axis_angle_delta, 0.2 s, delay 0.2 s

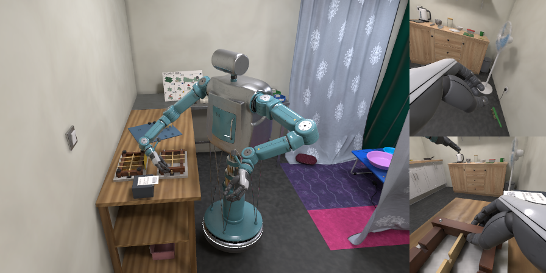R 457 -139 52, -52 46 -72, 60 80 9, 14, tips 16 32 124, 22 61 125, 4 61 126. L 505 423 222, 78 -25 -57, -31 -95 0, 13, tips 15 -33 124, 21 -61 125, 4 -61 125. Base. Camera 1194 1092 1020, -57 -68 -47, -76 65 -1

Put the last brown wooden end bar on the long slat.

right position: 0.0 0.0 -0.9; gripper: 0.0; thumb: 0.1 2.0 -0.7; index: -0.1 -1.3 -0.5; middle: 0.0 -0.7 -0.3
left position: 0.0 0.0 0.0; gripper: 1.3; thumb: 0.0 0.0 0.0; index: 0.0 0.0 0.0; middle: 0.0 0.1 0.0
base: 0.0 0.0 0.0
